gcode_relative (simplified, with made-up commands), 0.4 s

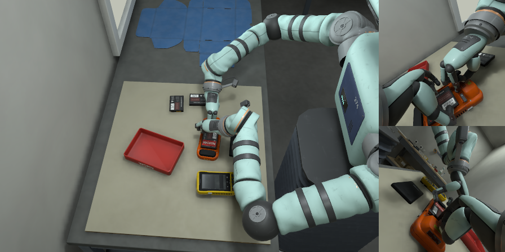R 463 -80 40, 4 40 -92, 7 91 40, 0, tips 17 37 68, 15 39 104, 5 36 62. L 464 -49 50, -2 -31 -95, -100 9 -1, 34, tips 13 -7 93, 13 -71 94, 5 -37 63. Base. Camera 465 593 981, 7 -58 -81, -100 -7 -3

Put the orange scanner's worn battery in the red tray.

T1 G91 G1 X-0.2 Y-0.1 Z-0.3
T2 G91 G1 X2.5 Y-0.2 Z-15.2 A0.0 B0.5 C-0.6 S34.6
